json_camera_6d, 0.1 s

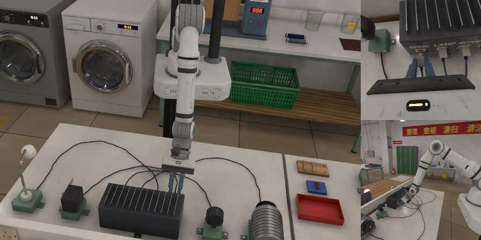R -20 253 1297, -14 99 -7, -99 -13 10, 19. Camera 998, 6 -82 -56
{"arm": {"position": [-0.020, 0.253, 1.297], "rotation": [-0.087, -0.086, -0.992, -0.986, -0.134, 0.099], "gripper": 0.019}}

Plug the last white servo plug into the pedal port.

{"arm": {"position": [-0.021, 0.256, 1.292], "rotation": [-0.087, -0.087, -0.992, -0.986, -0.135, 0.098], "gripper": 0.000}}
